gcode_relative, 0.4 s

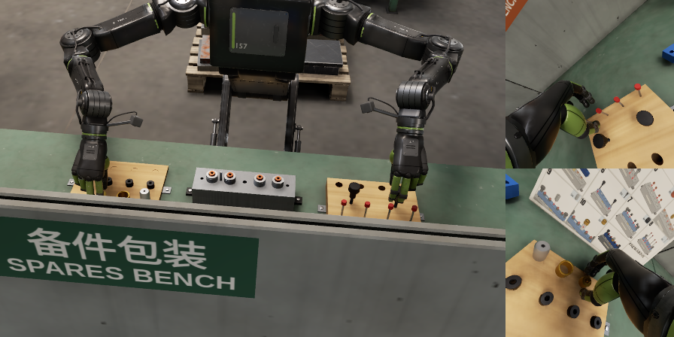R 566 -351 838, 0 0 -100, 100 1 0, 31, tips 15 23 124, 24 69 126, 6 70 125, -10 40 66, -21 39 60. L 570 363 939, 0 0 -100, -100 -1 0, 37, tips 15 -21 124, 24 -73 125, 6 -72 125, -10 -40 66, -21 -39 59. Base. Camera 1545 74 1869, -73 -3 -68, -8 100 4

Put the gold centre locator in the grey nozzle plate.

T1 G91 G1 X0.2 Y0.6 Z-6.3 A0.0 B0.0 C0.0 S17.2
T1 M100 (thumb) 0.1 5.0 0.1
T1 M100 (index) 0.0 -7.0 0.1
T1 M100 (middle) 0.0 -5.9 0.0
T2 G91 G1 X0.0 Y0.0 Z0.0 A0.0 B0.0 C0.0 S36.3
